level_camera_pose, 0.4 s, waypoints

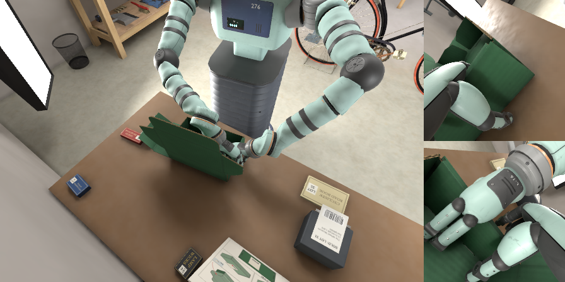R 34 703 374, -6 98 -17, 89 -2 -45, 54, tips 13 -7 104, 13 85 105, 5 34 61. L 61 747 421, -9 99 -5, 88 6 -46, 41, tips 12 -15 104, 18 -75 105, 4 -63 105. Base. Camera 761, -4 83 56, 100 5 0
R509676344494598483589498455054t500500500i500500500m500500500 L515687355491599495588506454041t500500500i500500500m500500500 B500500500

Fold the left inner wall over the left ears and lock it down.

R508680344492598484589500455056t501500500m499506515 L516689355491600495588505453042t500505501i500510500m500499501
